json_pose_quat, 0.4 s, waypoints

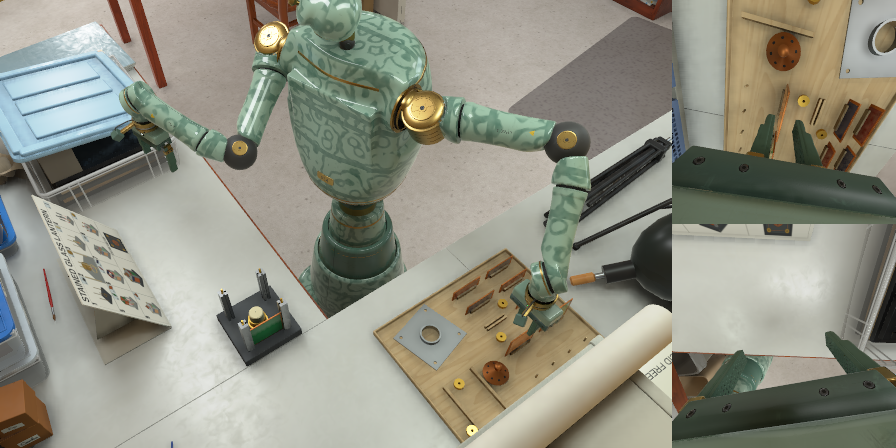R 408 -398 1041, 0 0 -100, 0 -100 0, 110. L 160 651 920, 0 0 -100, -28 -96 0, 26. Base. Camera 958 755 2142, -48 -42 -77, -64 77 -2
{"right": {"position": [0.408, -0.398, 1.041], "rotation": [0.000, 1.000, 0.000, 0.000], "gripper": 0.110}, "left": {"position": [0.160, 0.651, 0.920], "rotation": [0.001, 0.990, -0.140, -0.002], "gripper": 0.026}, "base": [0.000, 0.000, 0.000]}

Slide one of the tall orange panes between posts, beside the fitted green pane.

{"left": {"position": [0.160, 0.652, 0.899]}}
